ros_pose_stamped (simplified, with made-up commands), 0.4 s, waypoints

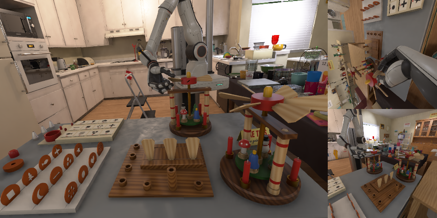R 395 -284 223, 85 52 0, 30 -48 -82, 20, tips 21 46 177, 34 87 178, 9 87 178, -14 58 94, -31 56 84. Base. Camera 1154 -481 371, -92 19 -35, 23 97 -8
pose: {position: {x: 0.3947, y: -0.2842, z: 0.2235}, orientation: {x: -0.690, y: 0.145, z: -0.515, w: 0.487}}
gripper: {position: 0.0199}
thumb: {thumb_x: 0.0210, thumb_y: 0.0458, thumb_z: 0.1766}
index: {index_x: 0.0337, index_y: 0.0871, index_z: 0.1782}
middle: {middle_x: 0.0088, middle_y: 0.0870, middle_z: 0.1778}
ring: {ring_x: -0.0140, ring_y: 0.0576, ring_z: 0.0937}
little: {little_x: -0.0307, little_y: 0.0561, little_z: 0.0839}
base: {forward: 0.0000, left: 0.0000, turn_left: 0.000}

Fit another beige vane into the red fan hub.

pose: {position: {x: 0.3575, y: -0.3114, z: 0.2235}, orientation: {x: -0.691, y: 0.144, z: -0.513, w: 0.488}}
gripper: {position: 0.0194}
thumb: {thumb_x: 0.0210, thumb_y: 0.0453, thumb_z: 0.1766}
index: {index_x: 0.0337, index_y: 0.0867, index_z: 0.1782}
middle: {middle_x: 0.0088, middle_y: 0.0871, middle_z: 0.1778}
little: {little_x: -0.0301, little_y: 0.0556, little_z: 0.0844}
base: {forward: -0.0001, left: -0.0001, turn_left: 0.000}
